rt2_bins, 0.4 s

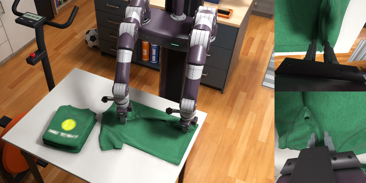R 551 -27 833, -12 -3 -99, 91 40 -12, 25. L 461 279 834, -27 -2 -96, -96 1 27, 25. Base. Camera 1405 513 1984, -64 -34 -69, -46 89 -1

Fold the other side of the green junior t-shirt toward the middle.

0 131 128 131 128 128 128 186 137 128 146 128 128 128 187 128 128 128
